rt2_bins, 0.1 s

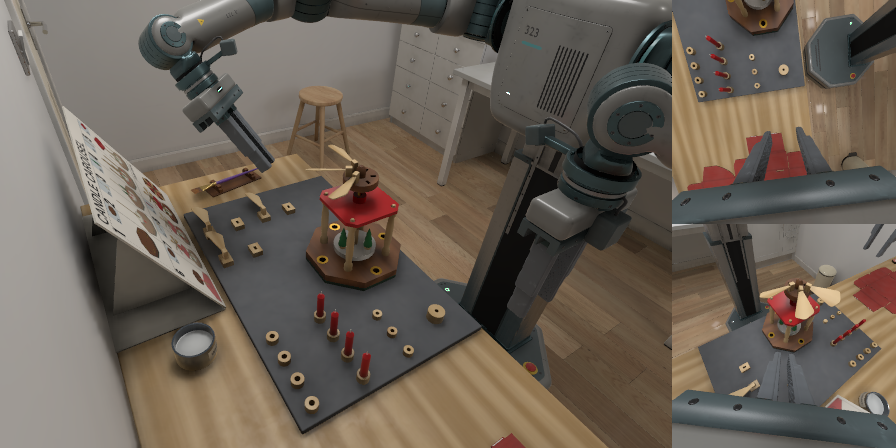R 682 -163 210, -47 40 -79, 65 76 0, 13. L 520 331 224, 1 0 -100, -100 -1 -1, 45. Base. Camera 952 495 622, -44 -65 -62, -85 52 6

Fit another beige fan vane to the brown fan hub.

0 135 125 122 128 128 113 230 128 128 128 128 128 128 166 128 128 128
